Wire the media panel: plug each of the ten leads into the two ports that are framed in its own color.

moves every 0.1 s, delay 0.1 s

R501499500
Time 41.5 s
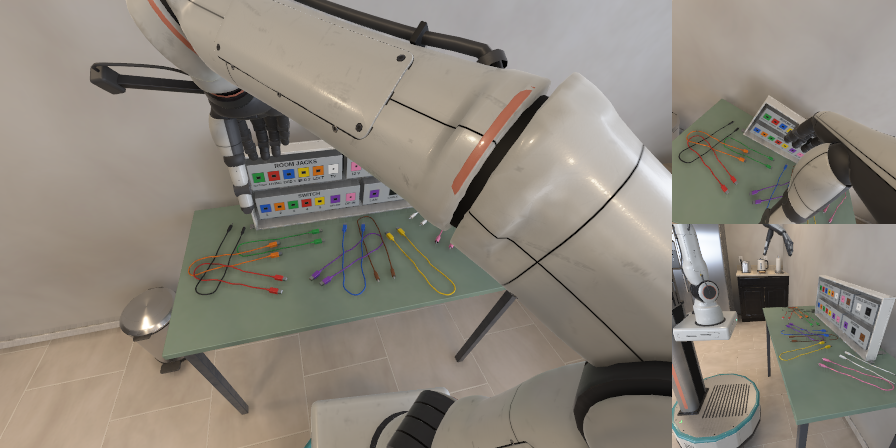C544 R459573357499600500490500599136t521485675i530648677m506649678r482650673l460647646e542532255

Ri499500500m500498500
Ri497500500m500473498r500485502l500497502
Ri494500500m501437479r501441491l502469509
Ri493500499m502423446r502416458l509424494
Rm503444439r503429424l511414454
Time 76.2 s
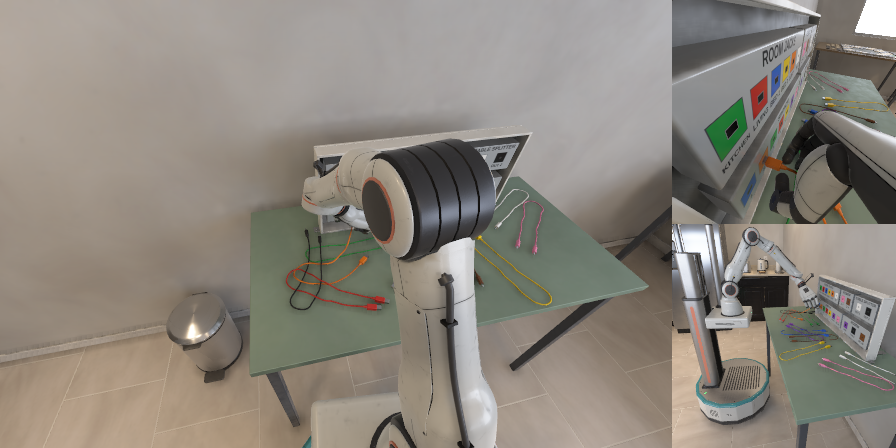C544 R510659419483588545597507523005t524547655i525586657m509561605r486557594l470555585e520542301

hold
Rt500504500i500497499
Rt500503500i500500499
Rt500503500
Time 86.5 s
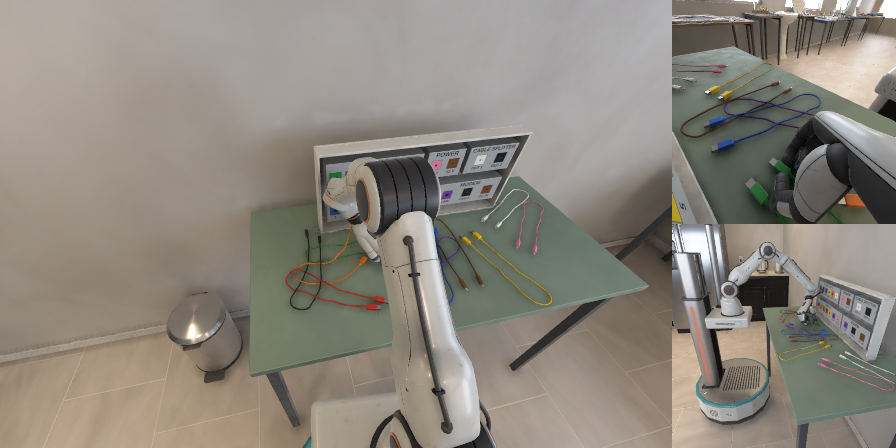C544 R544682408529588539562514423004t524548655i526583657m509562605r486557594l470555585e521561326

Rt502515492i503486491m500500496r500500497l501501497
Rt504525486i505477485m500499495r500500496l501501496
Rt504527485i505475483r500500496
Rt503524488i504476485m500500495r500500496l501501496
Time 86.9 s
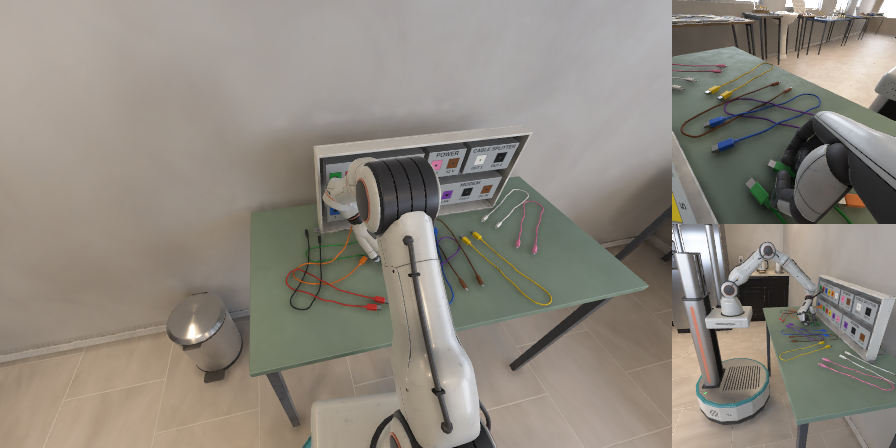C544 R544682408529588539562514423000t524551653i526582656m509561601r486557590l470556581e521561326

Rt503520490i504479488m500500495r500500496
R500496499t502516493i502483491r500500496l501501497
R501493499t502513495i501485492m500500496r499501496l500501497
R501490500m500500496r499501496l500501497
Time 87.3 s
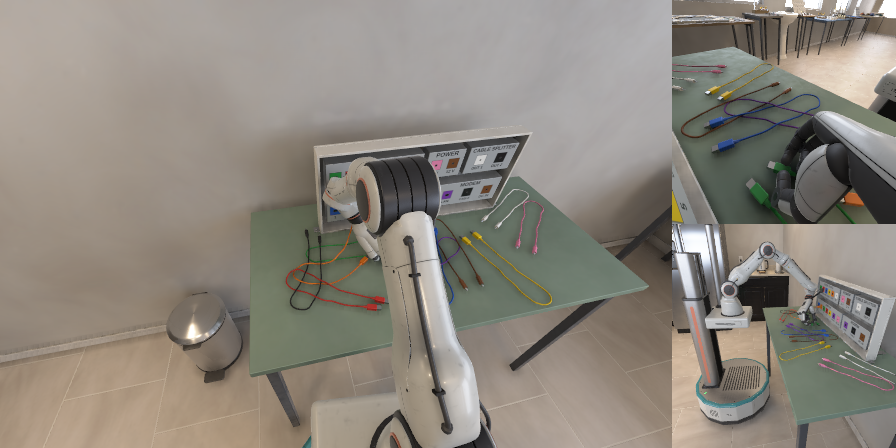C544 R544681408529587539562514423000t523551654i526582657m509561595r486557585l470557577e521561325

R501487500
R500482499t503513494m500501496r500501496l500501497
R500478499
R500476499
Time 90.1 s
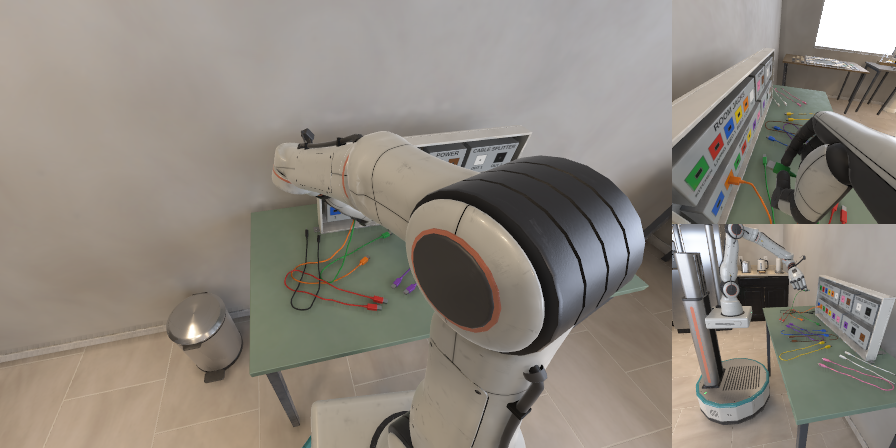C544 R509625396495588547600500510001t524551654i526581657m509564588r485561579l469560572e528533275

R483487509501487499500
R488497518500492499500t507529483i507471478r500501499
R492505523500497500500t506526486i506474481m500500499l500500499
R495509523t505522489i505477484r500501498
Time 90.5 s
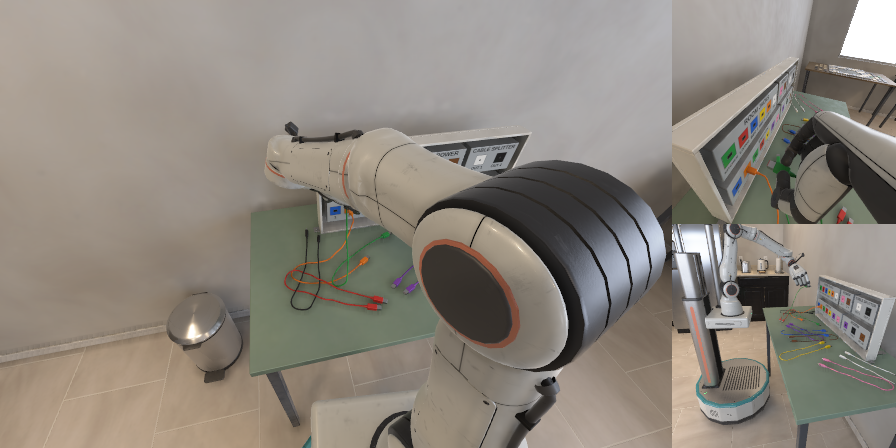C544 R503623403491589545598499522001t526551654i526581657m509564588r486561579l469560572e526534278

R497507519t503523488i505476484r500501499
R499503511t503527485i506474481m500500501
hold
R501499499t503524488i505476484
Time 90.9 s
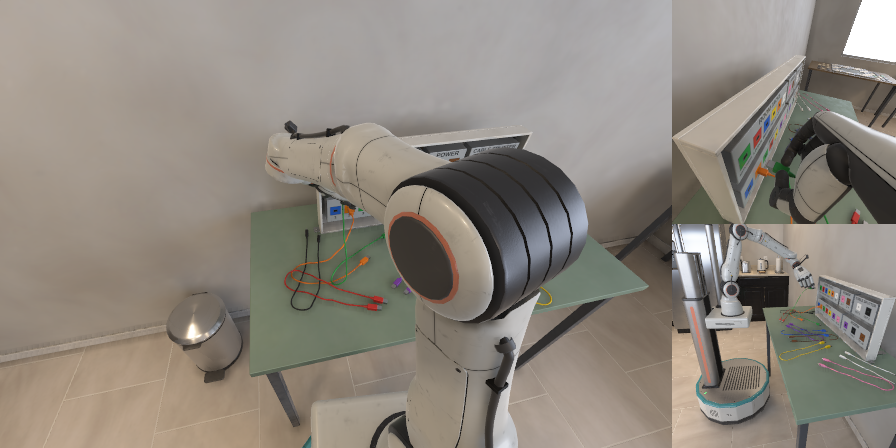C544 R501625408490588546598499522001t526551654i526581656m509564588r486562578l468560571e524535282

Rt502519490i504480486m500501498r499501499l501500499
Rt502515493i504484490
Rt501513494i503486491m500500499
R500499505499498500500m500499501r500500501l501500501
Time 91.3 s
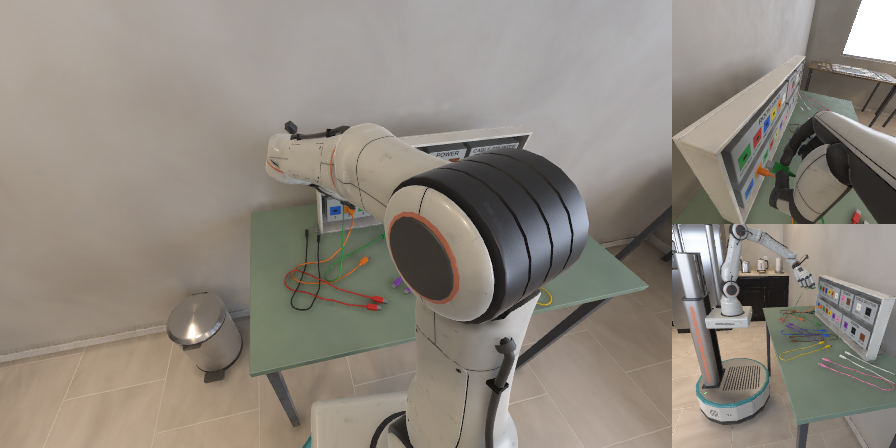C544 R501625409490588546598499522001t526551654i530581657m509565587r485562578l468560571e524535282

R498499515497495500500i499485490
R497499521496494500500
R498499520497495499500
R499498515498496499500t503517492i504482489m500500501
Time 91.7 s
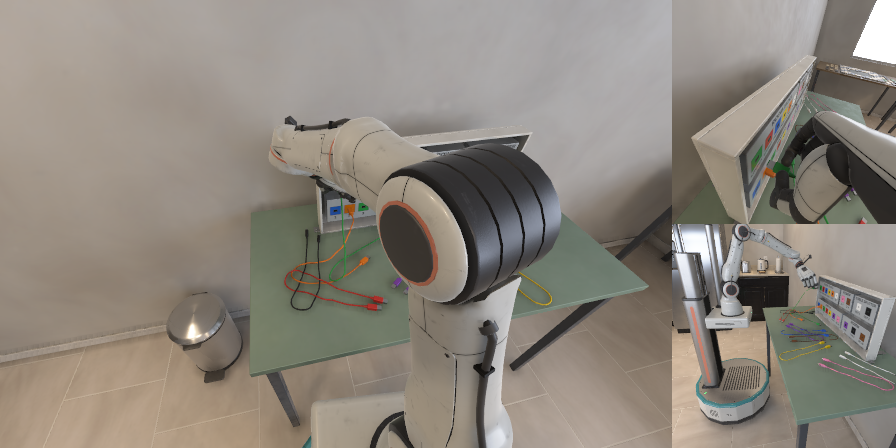C544 R500625416488591541596500529001t525550654i526581656m509564588r485562579l468560572e522537288

R499498509i504483489
R499499505t502513494i503486491
R500499503i502485491
R500498503t502514494i499484489
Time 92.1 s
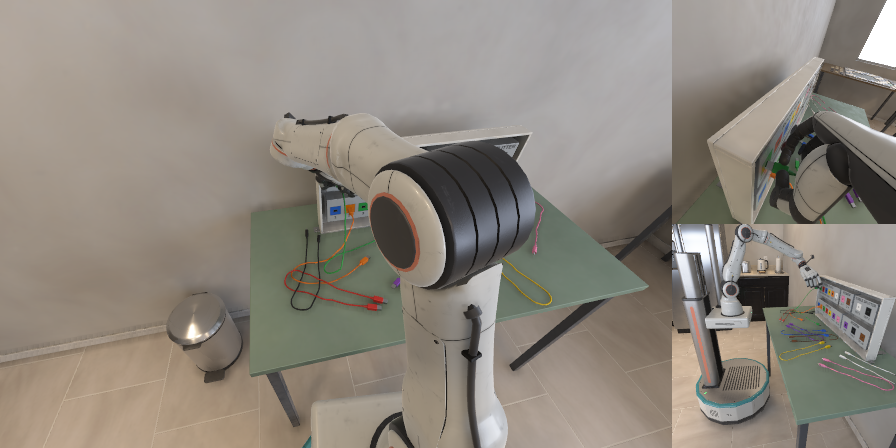C544 R499625419488591539595500531000t525551654i529581656m509564589r485562579l468560572e521538290

Rt502513495i501485491
Rt503517493i501482489
Rt504520490i500480486
Rt504517491i503484490m500500499r500500499
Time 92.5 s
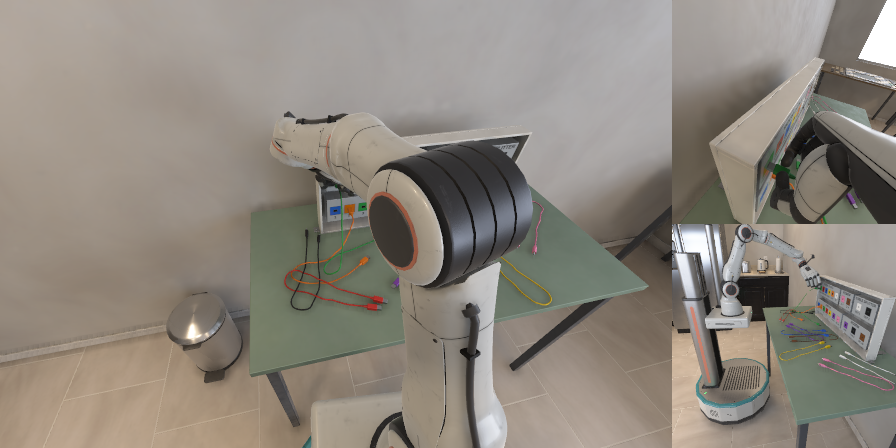C544 R499625420488591540595500531001t525550655i526580655m509564589r485562579l468560572e521538291

Rt504516492i503485492
Rt504518491i504484491
R501499498t504522488i504481488m500500501r500500501
R502499498t504525486i503478485
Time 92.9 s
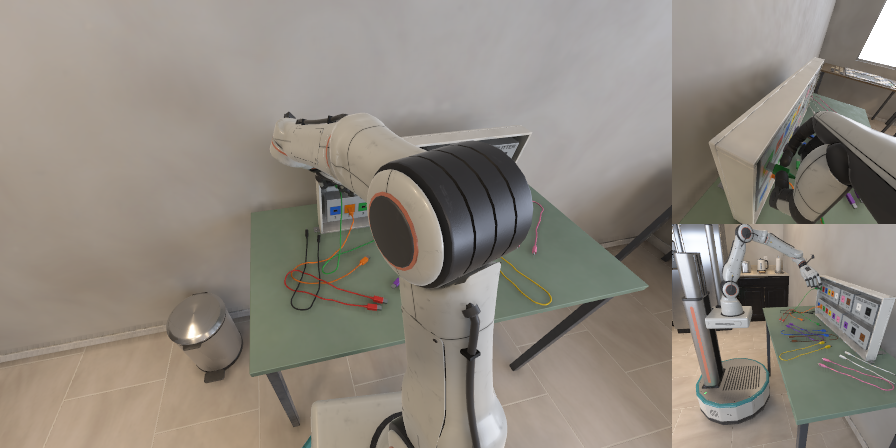C544 R499625419487591540595499531000t525550655i533579655m509564588r486562579l468560572e521538290

R503500499t505528483i499476482
R505500500t505525486i502480487m500500499r500500499
R503499501t503523486i501493500m500501497r499501497l500501498
R501499501t500517490i499499508m500501498
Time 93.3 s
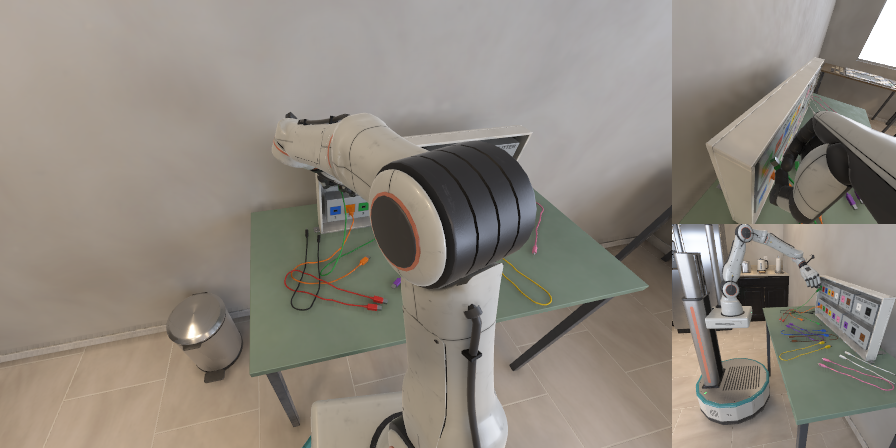C544 R500625420487591540595500531000t527553655i530566642m509565588r486562578l468560571e521538290

Rt500519489i499497507m499500500r500500499l501500500
Rt498507498i497509513m499497519r501495517l502495514
R501499499i498505509
Rt501516492i501496499m500499513r500497511l501497510
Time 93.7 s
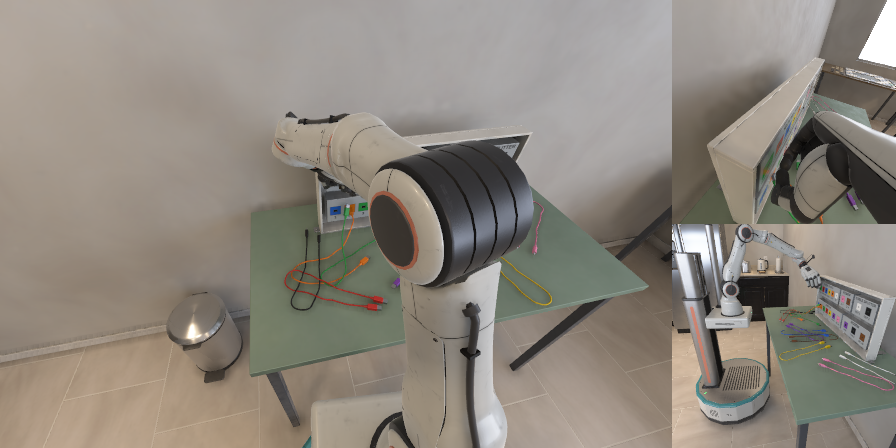C544 R500625420488591540595499531000t524556656i527574656m509561601r486557590l470556581e521538291

R501499498t503522487i503484490m500501500r499501499l501500500
R503500488t502516490i502489492m500500498r500500497
R506501474t501499497i500502498m500500501r500500501l501500500
R509504460501501500500t500486501i498514501m500500503r500500503l500500503
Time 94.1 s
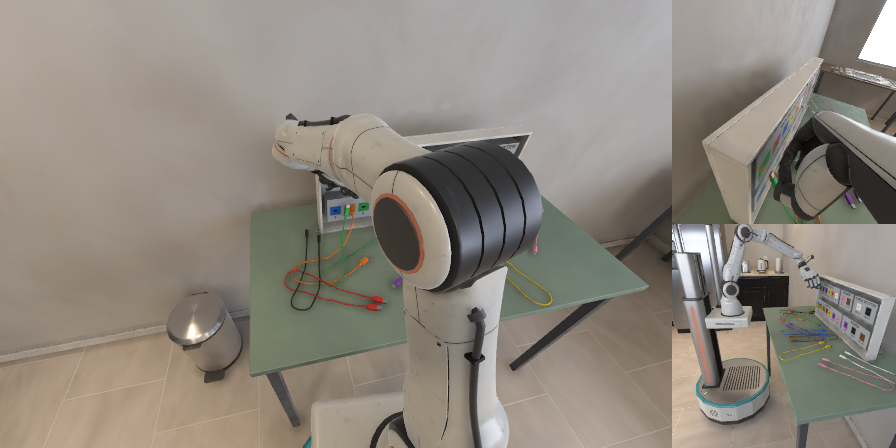C544 R501626417488591540595499531000t524560654i527574655m509562602r486557590l470556582e522537289

R510509454t500483502i498516502m500500503r500500503
R509517453501503501500t500487502
R507521457502504501500
R505522463502504501500
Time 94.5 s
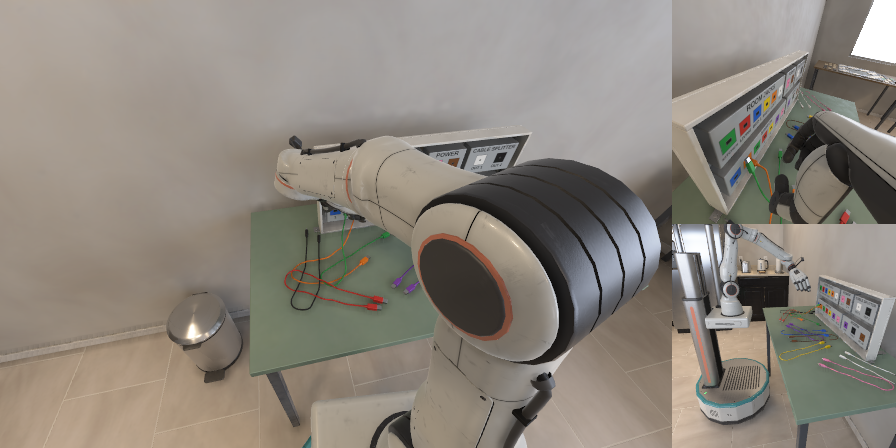C544 R505632396488589543596500527011t524544655i525590656m509562605r486557594l470556585e529533274

R504520468501504501500
R503515475500503501500t500501500
R503511481500502500500
R502507489500501500500
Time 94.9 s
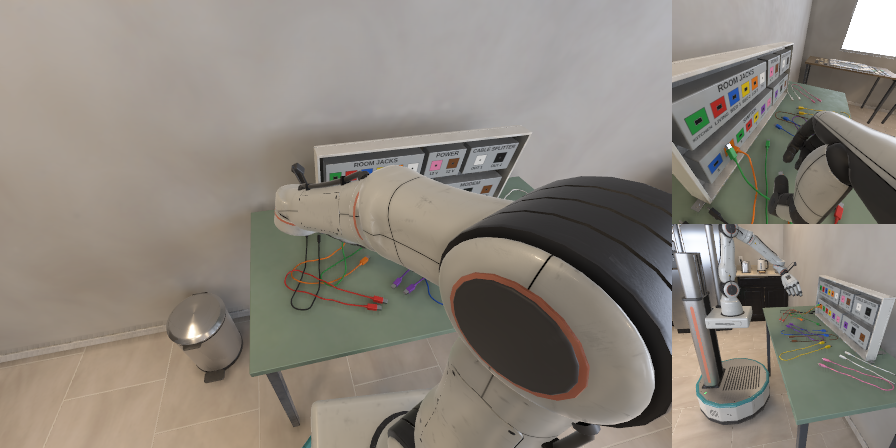C544 R506639385489588546597500523011t524544655i525591656m509562605r486557594l470556585e531532269

hold
hold
hold
R500513502500502500500t500501500
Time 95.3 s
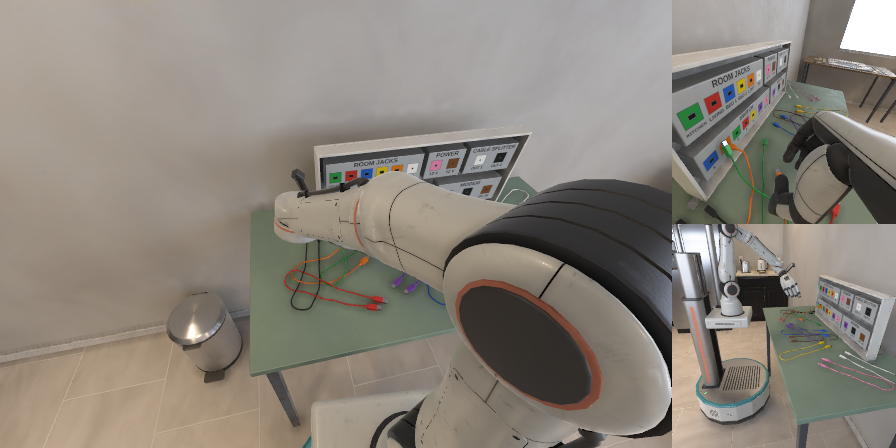C544 R506640384489588546597500523011t524544655i525591656m509562605r486557594l470556585e531532269

R499527506500504500500t500502499i500499499
R497537509500506500500t501510496i501492496m500500497r500500497l500500497
R497540510500506500500t500501499i500500499m499500500r499500500l500499500
R498539509500506500500t501509497i501493497m500500498r500500498l500500498
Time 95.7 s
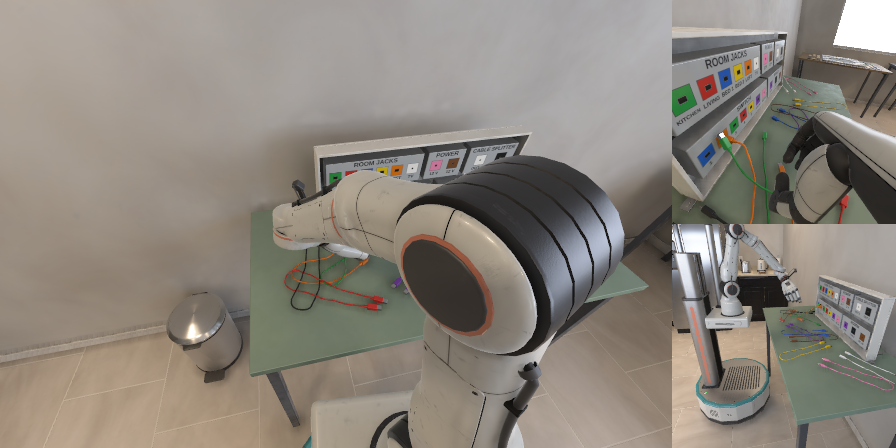C544 R505655387493588546599500515002t525550652i526586654m509562603r486557592l470556583e522535282

R498533508500505500500t499495502i499504502m500500502r500500502l501500502
R498526506500503500500t500503499i500497499m500500499r500500499l501500499
R499519504500502501500t499494503i499504503m500500502r500500502l500500501
R500509501l500500501
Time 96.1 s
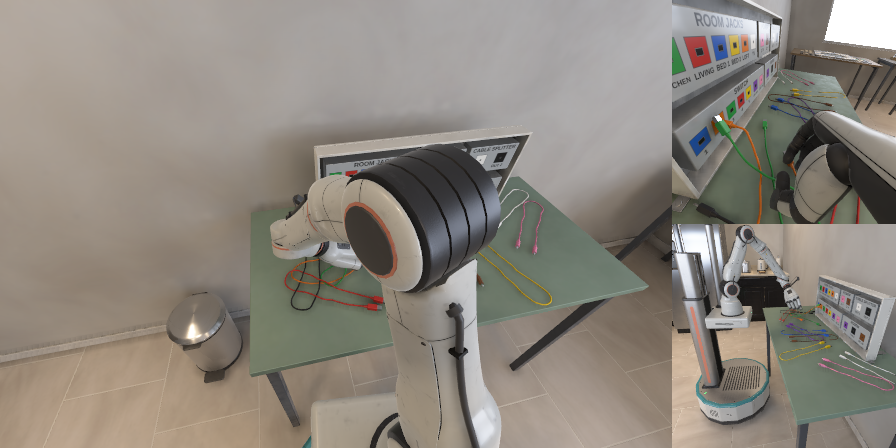C544 R504668390496588547600500509003t524550653i525587655m509561604r486557592l470555583e515540292

hold
R501499499500500500500t500498500
Ri500501500
R501501500
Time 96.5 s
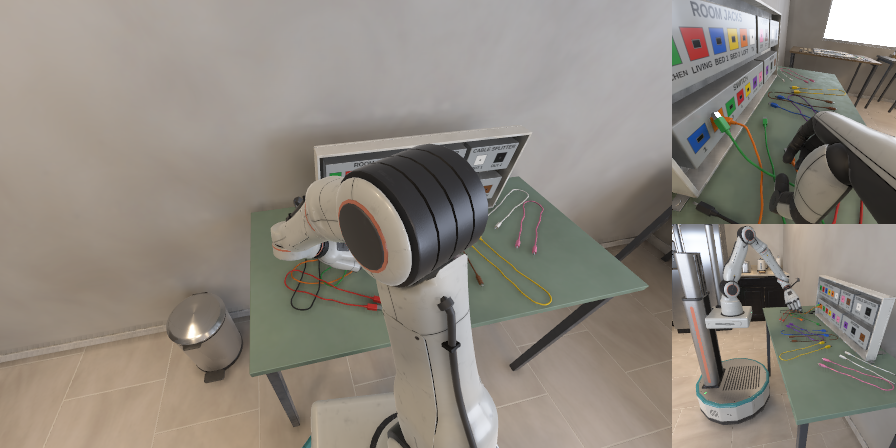C544 R504668390496588547600500509009t524546654i525590657m509561605r486557594l470556585e515540293

R502507504
R502513509
R502517510
R501516508
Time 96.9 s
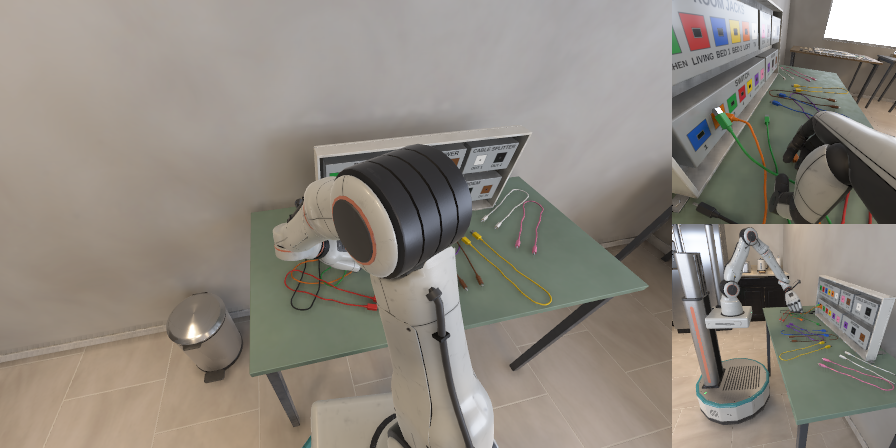C544 R505674394496589546600500509009t524545654i525590657m509561605r486557594l470556585e513543297

R501514504
R501510501
R501505499
hold
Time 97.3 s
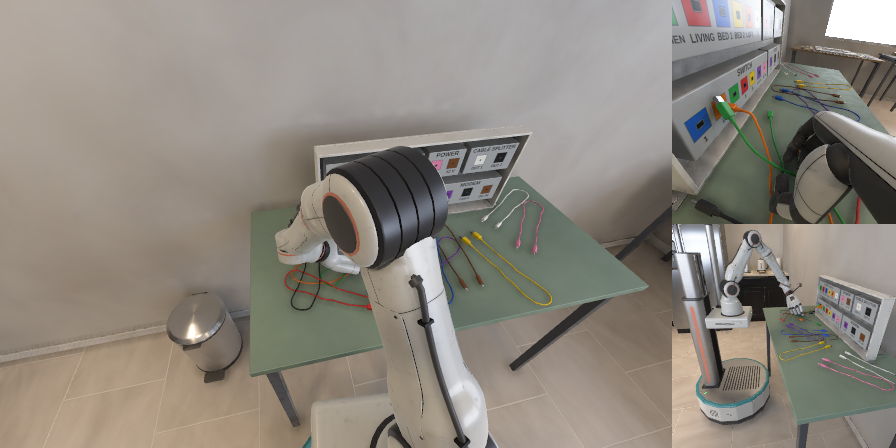C544 R505679395496588547600500509009t524545654i525590657m509561605r486557594l470556585e511545301

hold
Rt500502500i500499500
Rt500505500i500497500
hold
Ri500497500
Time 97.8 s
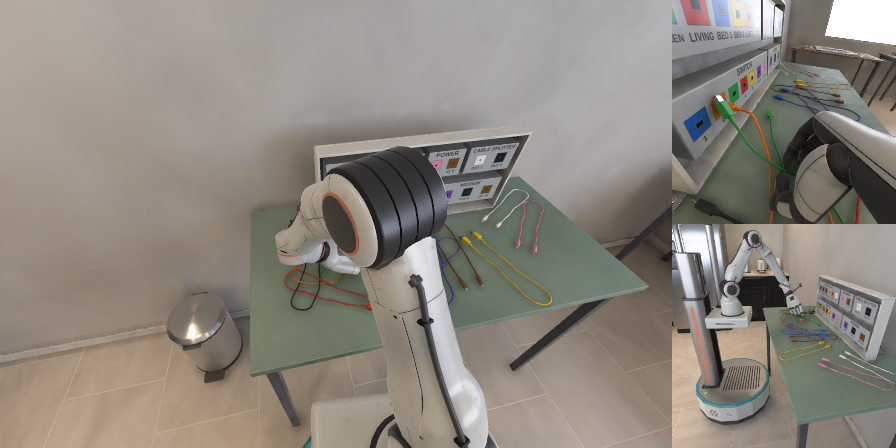C544 R505678395496588546600500509004t524549654i525588657m509561605r486557594l470556585e511545301

Rt500502500i500497500
Ri500497500
Rt500502500i500496500
Rt501503500i501496500
Rt500503500
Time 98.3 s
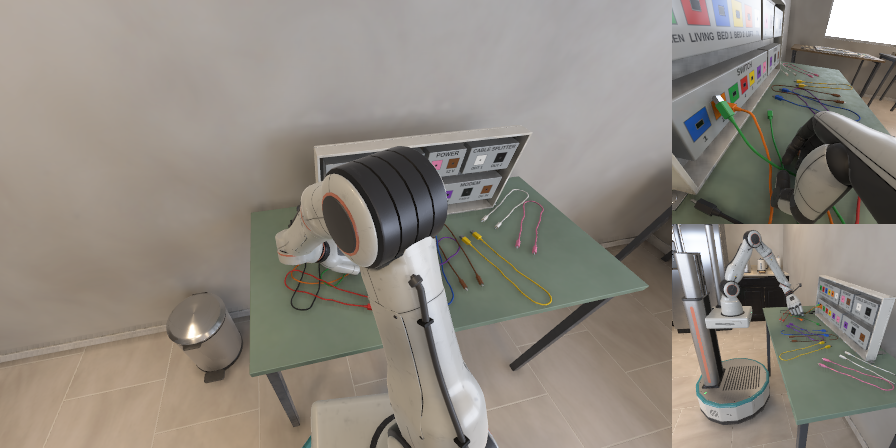C544 R505678395496588546600500509000t524552655i525584657m509561605r486557594l470556585e511545301

Rt500503500i501496499
Rt500503500i500496499
Rt500503500i500496500
Rt500503500i500496500
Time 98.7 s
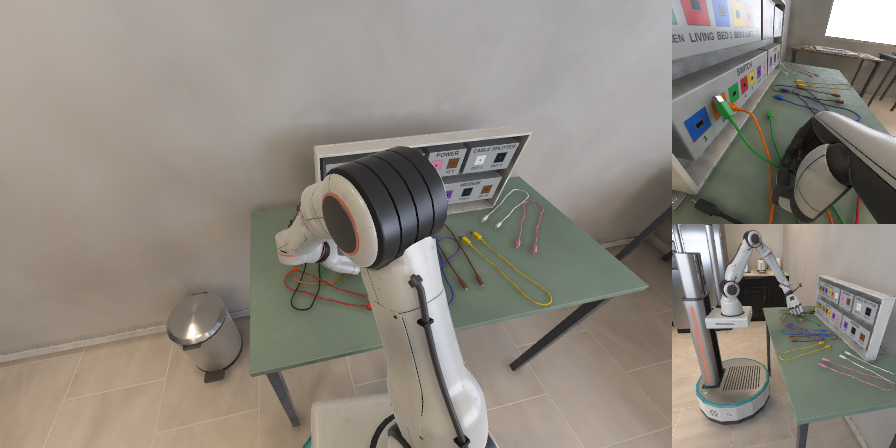C544 R505678395496588546600500509000t524556655i526580657m509561605r486557594l470556585e511545301

Rt500504500i500496500
Rt500504500i501495500
Rt500505499i501494499
Rt500501499i501497499
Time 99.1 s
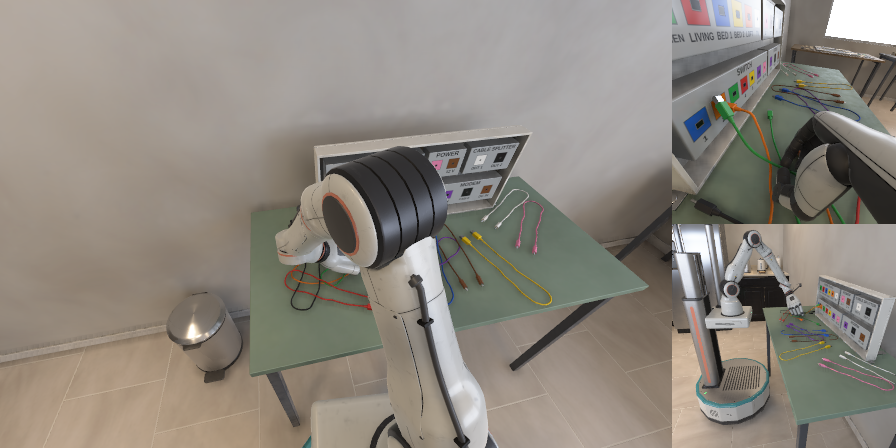C544 R505678395496588546600500509000t525557656i526578658m509561605r486557594l470556585e511545301

Rt502514492i503486492m500501498r500500498l500500498
Rt504527483i505475482m500500496r500500496l501500496
Rt506535475i507468474m500500495r500500496
Rt505533477i505470477m500500495r500500496l501501496
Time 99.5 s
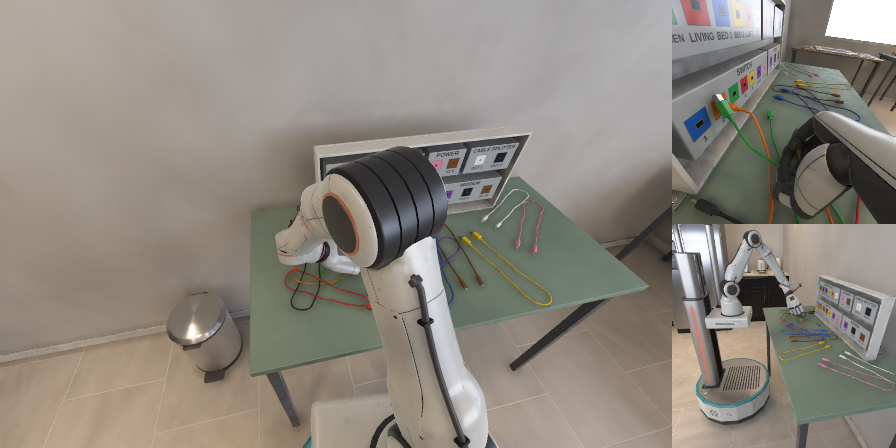C544 R505678395496588546600500509000t525560654i527574655m509562601r486557591l470556582e511545301

Ri506471478m500500495r500500496l501501496
Rm500500496r500500496
Rm500500496r500501496l500501497
Rm500500496r500501496l500501497
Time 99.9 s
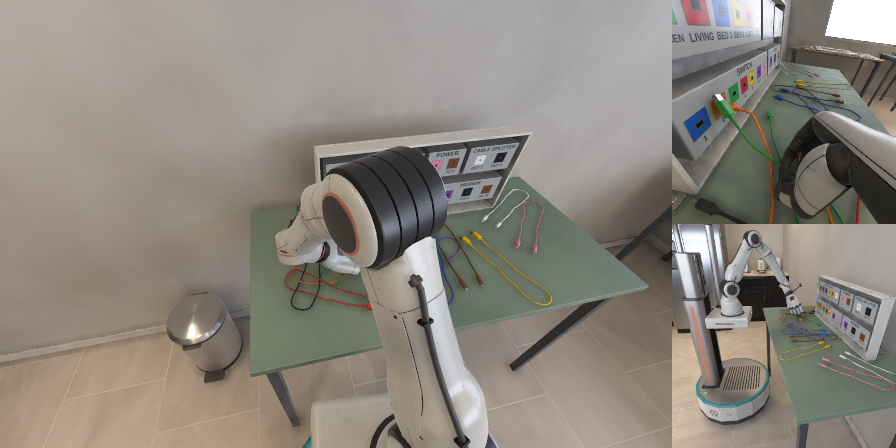C544 R505678395496588546600500509000t525560654i527574655m509562596r486557586l470557577e511545301

Rm500500496r500501496l500501497
Rm500500496r499501496l500501497
R501498499m500501497
R501490498m500501497r499502498l500501498
